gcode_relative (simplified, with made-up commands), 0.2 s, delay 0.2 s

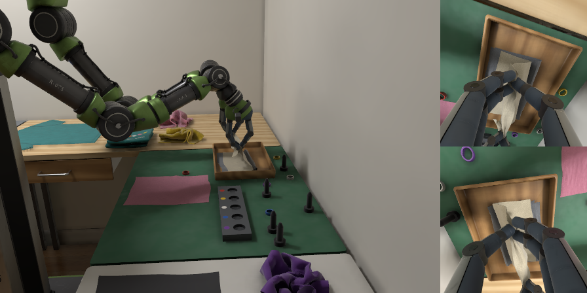R 702 38 100, 2 0 -100, -100 3 -2, 0, tips 0 -6 146, 12 6 147, -12 4 147. L 688 187 103, 2 0 -100, 98 20 2, 0, tips 0 5 147, 12 -5 147, -12 -5 148. Base. Camera 589 -1149 509, 4 94 -33, 100 -5 -2

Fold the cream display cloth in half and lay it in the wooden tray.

T1 G91 G1 X-5.4 Y0.5 Z17.9 A-0.1 B-0.8 C0.0 S0.0
T2 G91 G1 X-2.5 Y0.4 Z19.0 A-0.1 B-0.6 C0.0 S0.0
